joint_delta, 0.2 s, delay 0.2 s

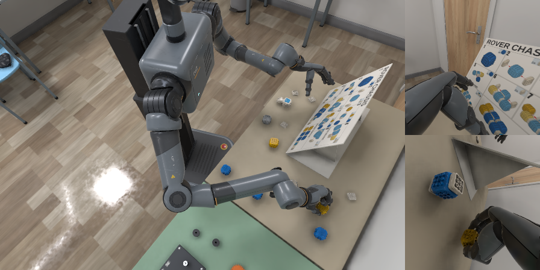R joints 18 53 -32 99 45 -35 -44, 655 -281 43, 59 -27 -76, 41 91 0, 33, tips 16 21 123, 26 70 124, 6 71 124, -13 41 58. L joints 0 32 -23 125 -4 -67 98, 570 200 136, 48 -47 -74, -71 -71 -1, 96, tips 17 13 122, 29 -106 123, 6 -107 125, -18 -107 121. Torso joints 608. Base. Camera 404 -598 1003, -25 44 -86, 94 32 -11

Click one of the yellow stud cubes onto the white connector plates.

R431387556633155280799485t503532489i499483495m500483494r500501498 L500500500499500500500500t500500500r500500500 B500500500
